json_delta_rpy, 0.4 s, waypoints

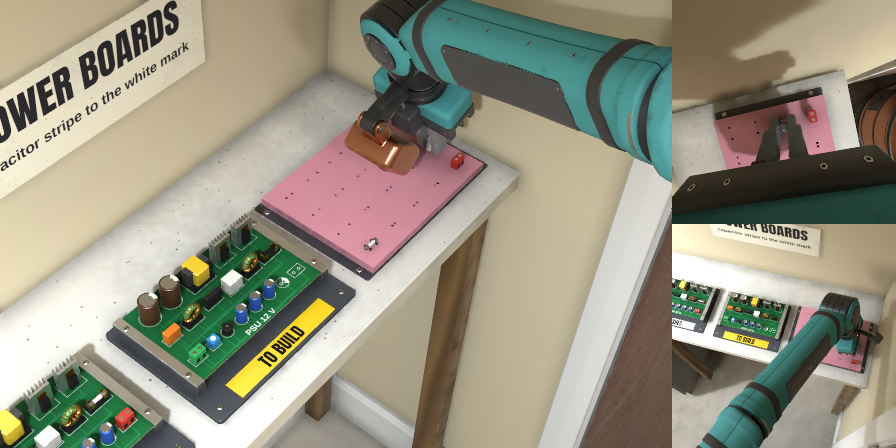R 762 -211 23, 4 -33 -94, -99 -12 0, 11. Camera 173 539 873, 48 -48 -73, -68 -73 3

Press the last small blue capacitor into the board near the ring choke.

{"arm": {"position": {"x": -6.8, "y": 60.9, "z": 11.3}, "rotation": {"roll": 0.0, "pitch": 0.0, "yaw": -37.1}, "grip": 0.00}}
